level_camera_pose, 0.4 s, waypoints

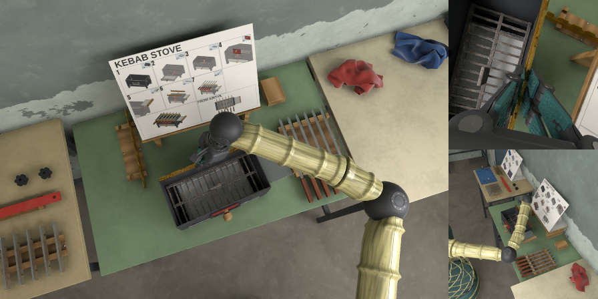R -66 1032 275, -31 94 -12, -39 -1 92, 9. Base. Camera 1221, 0 96 29, 100 0 0
R484758319469594488461499592009 B500500500

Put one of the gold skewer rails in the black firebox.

R483760319469594488461499592000
